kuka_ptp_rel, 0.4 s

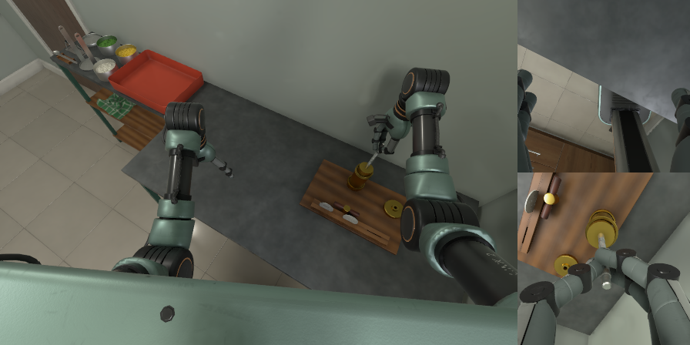R joints 37 11 68 9 -105 -10, 597 -324 246, 0 0 -100, 99 11 0, 0, tips 0 -8 145, 12 0 144, -12 10 147. L joints 13 -8 98 -8 -112 89, 480 195 218, 0 0 -100, 0 -100 0, 126, tips 0 75 145, 12 -74 147, -12 -74 147. Torso joints 877. Base. Camera 122 5 862, 50 4 -87, 8 -100 0

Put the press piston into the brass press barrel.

R: PTP_REL {A1 -0.22, A2 -0.19, A3 -1.34, A4 -0.19, A5 1.56, A6 -0.14}
